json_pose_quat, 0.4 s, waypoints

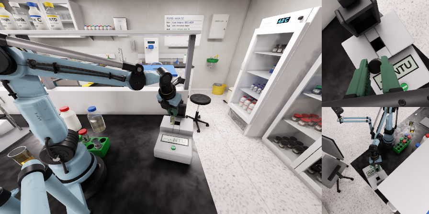R 414 -106 192, 40 7 -92, 17 -99 0, 22. Camera 63 -376 489, 60 61 -52, 71 -70 0
{"arm": {"position": [0.414, -0.106, 0.192], "rotation": [0.018, -0.975, -0.082, -0.205], "gripper": 0.022}}

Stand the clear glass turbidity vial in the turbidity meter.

{"arm": {"position": [0.426, -0.108, 0.190], "rotation": [0.017, -0.976, -0.078, -0.205], "gripper": 0.017}}
